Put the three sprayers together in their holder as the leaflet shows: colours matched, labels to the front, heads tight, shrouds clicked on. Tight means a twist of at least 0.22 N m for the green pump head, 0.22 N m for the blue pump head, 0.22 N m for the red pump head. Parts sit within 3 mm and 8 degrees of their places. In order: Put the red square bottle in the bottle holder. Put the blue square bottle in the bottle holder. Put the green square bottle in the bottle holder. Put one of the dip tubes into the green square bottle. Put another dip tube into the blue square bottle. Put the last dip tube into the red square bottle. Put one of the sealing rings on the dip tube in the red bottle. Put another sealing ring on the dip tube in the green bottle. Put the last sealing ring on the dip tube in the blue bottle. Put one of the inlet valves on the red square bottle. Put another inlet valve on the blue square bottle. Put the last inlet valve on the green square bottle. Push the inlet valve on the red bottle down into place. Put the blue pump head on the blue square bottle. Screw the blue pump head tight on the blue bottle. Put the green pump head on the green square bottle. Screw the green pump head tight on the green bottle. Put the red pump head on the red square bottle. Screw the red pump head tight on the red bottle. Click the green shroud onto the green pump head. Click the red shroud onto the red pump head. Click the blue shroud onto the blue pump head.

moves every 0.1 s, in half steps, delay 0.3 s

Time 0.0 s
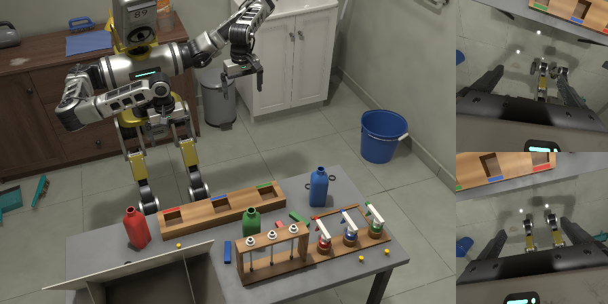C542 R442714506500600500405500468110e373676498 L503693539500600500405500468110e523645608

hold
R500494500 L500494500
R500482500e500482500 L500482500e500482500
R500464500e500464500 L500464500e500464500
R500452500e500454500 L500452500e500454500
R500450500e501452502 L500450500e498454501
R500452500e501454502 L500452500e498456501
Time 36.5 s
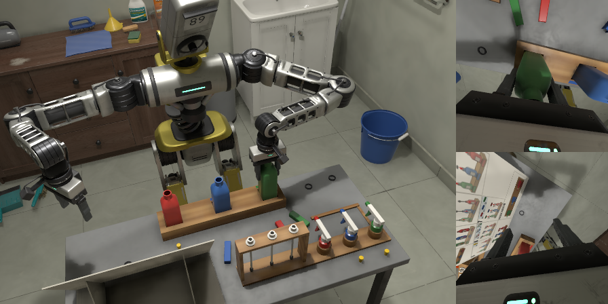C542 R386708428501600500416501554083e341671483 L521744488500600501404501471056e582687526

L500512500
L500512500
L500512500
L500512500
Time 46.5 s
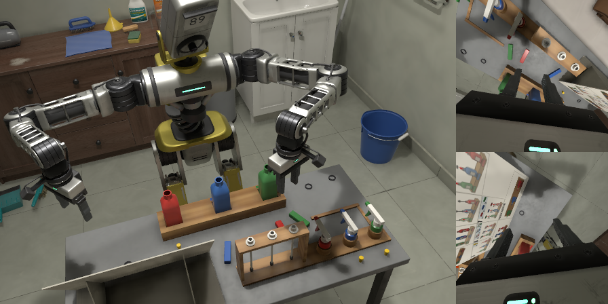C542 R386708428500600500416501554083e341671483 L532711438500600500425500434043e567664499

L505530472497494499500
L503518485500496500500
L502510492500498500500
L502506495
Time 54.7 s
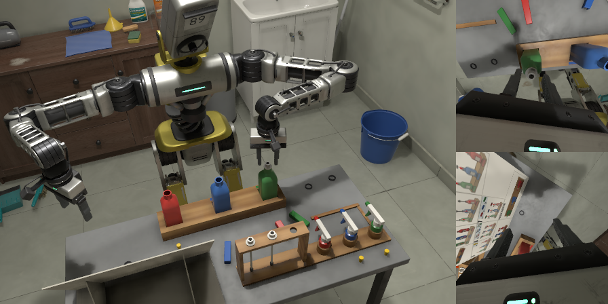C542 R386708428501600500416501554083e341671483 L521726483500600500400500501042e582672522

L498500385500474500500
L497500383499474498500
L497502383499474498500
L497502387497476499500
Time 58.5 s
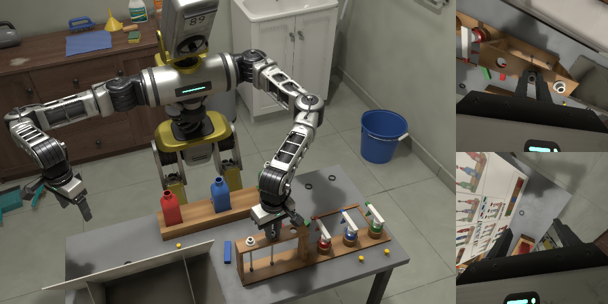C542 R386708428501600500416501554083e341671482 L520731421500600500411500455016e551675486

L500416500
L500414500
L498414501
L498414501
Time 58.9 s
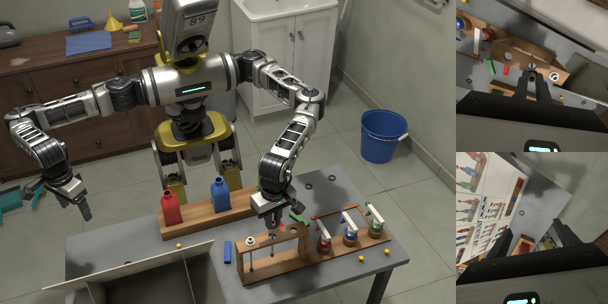C542 R386708428501600500416501554083e341671482 L520717421500600500411500454016e550667486

L497414504
L492418511500506500500
L471440539500522500500e509468513
L449468569500538500500e528480521
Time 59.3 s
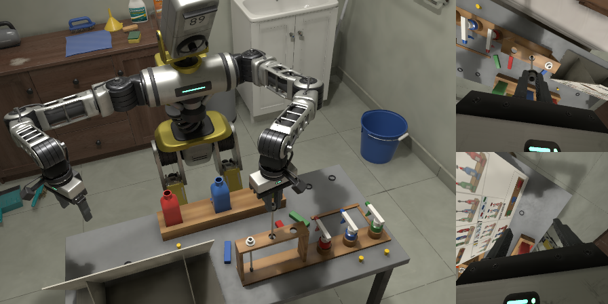C542 R386708428501600500416501554083e341671482 L519697422500600500411500455016e548659486

L438488587502548499500e532484526
L433498594503552501500e527480524
L431504595503552501500e523486521
L432506597501552502500e513494511
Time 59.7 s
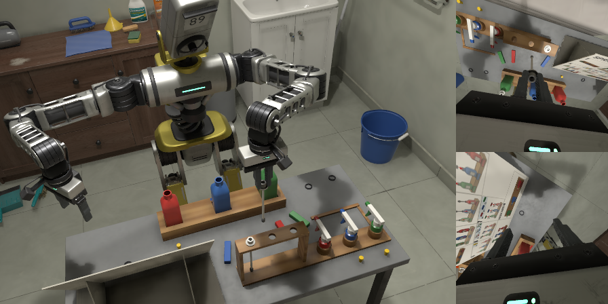C542 R386708428501600500416501554083e341671483 L508690437501600500402501482016e552653490

L432504597501552502500
L431504595503552501500
L435504589503548501500
L441504580501544502500
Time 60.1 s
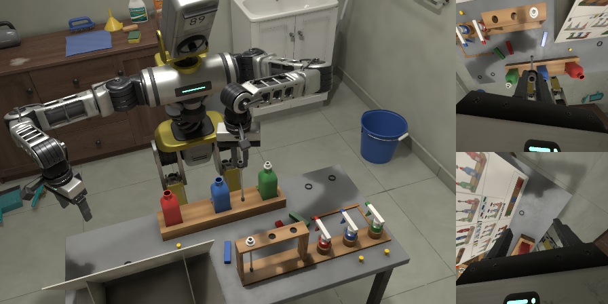C542 R386708428501600500416501554083e341671482 L496690455500600500401500516016e555651493

L453504565501536502500
L465504549503526501500
L476502531502516499500
L486502519500510500500e493490499
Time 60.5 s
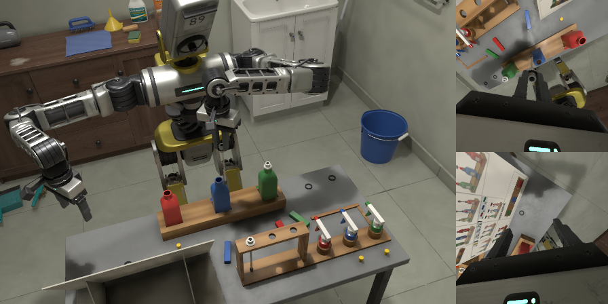C542 R386708428501600500416501554083e341671482 L484691471500600500411500546016e552651491

L493504508501506502500e498496501
L499504503
hold
hold
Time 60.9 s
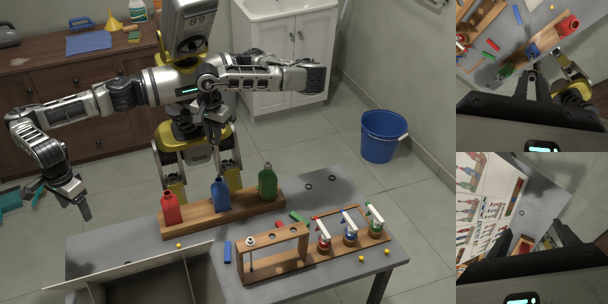C542 R386708428501600500416501554083e341671482 L481692476500600501416500554016e550650490

hold
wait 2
L498514496
L499528494
L498542496
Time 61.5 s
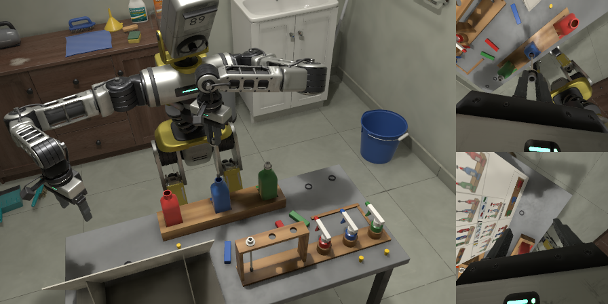C542 R386708428501600500416501554083e341671482 L481692476500600501416500554016e550650490

L500552500
L501566502
L501576502
L501582502
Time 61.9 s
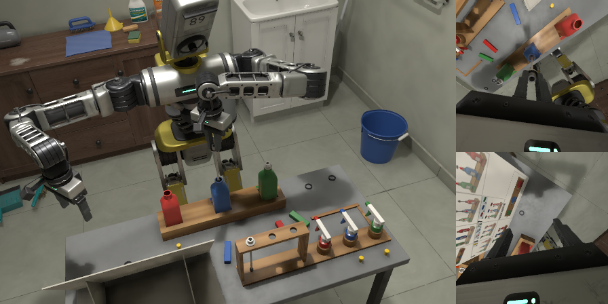C542 R386708428501600500416501554083e341671482 L480700476500600501416500554016e551654489

L501580502
L501574502
L501564502
L501548502e499520498
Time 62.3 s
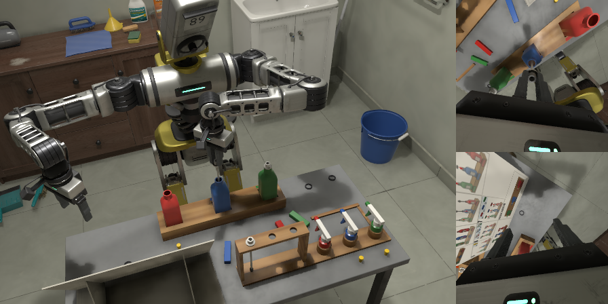C542 R386708428501600500416501554083e341671482 L481717476500600501416500554016e552664487

L501534502
L500524500
L500518500
hold
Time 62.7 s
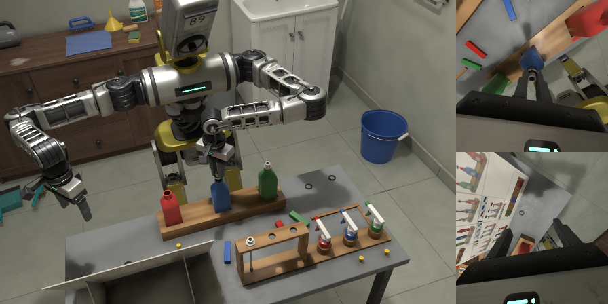C542 R386708428501600500416501554083e341671483 L481729476500600501416500554016e552669487

hold
hold
L500502500500500500526
hold
hold
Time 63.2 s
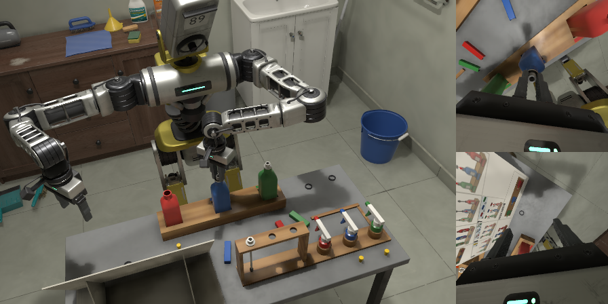C542 R386708428501600500416501554083e341671483 L481731476500600501416500554016e552670487

hold
L500490500
L500474500
L504460486500494500500
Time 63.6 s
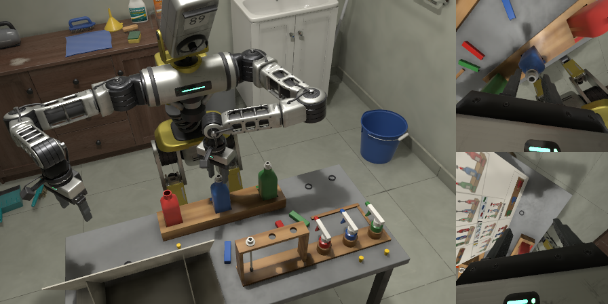C542 R386708428501600500416501554083e341671483 L481731476500600501416500554042e552670487

L513454465499486498500
L526466435499474498500
L535488410500462500500
L542504394500456500500
